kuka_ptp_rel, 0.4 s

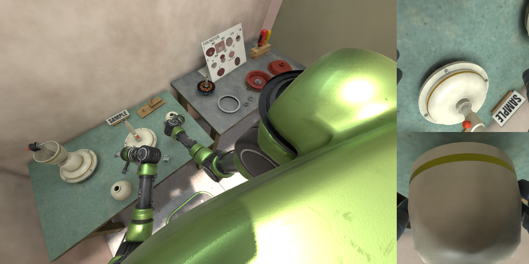R joints -5 9 70 -56 -59 -44, 653 -258 73, 67 -3 -74, 4 100 0, 99, tips 0 -58 146, 12 60 147, -12 57 147. L joints -38 0 103 -63 -84 -108, 500 88 194, 32 28 -91, 72 56 42, 126, tips 0 73 146, 12 -72 147, -12 -72 147. Torso joints 703. Base. Camera 85 -41 951, 38 -30 -87, -61 -79 0

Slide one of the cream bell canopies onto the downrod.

R: PTP_REL {A1 -6.01, A2 1.72, A3 10.80, A4 3.88, A5 -11.08, A6 -7.94}
R: GRIP(83.6)
L: PTP_REL {A1 -3.30, A2 -3.44, A3 -3.83, A4 -6.33, A5 5.06, A6 -5.55}
